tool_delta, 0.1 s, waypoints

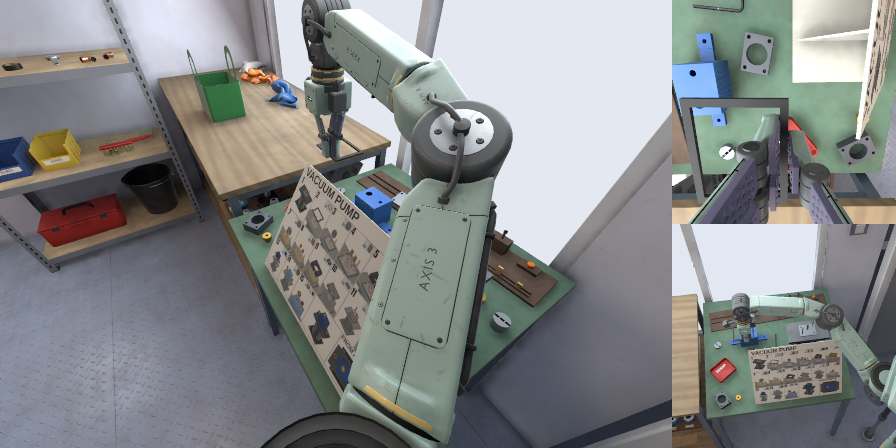R -16 303 597, 0 100 1, -86 1 -52, 5. Base. Head 0 42. Camera 585, 0 67 74, 100 0 0

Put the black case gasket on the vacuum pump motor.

R598485499499501501495 B500500500 E499500
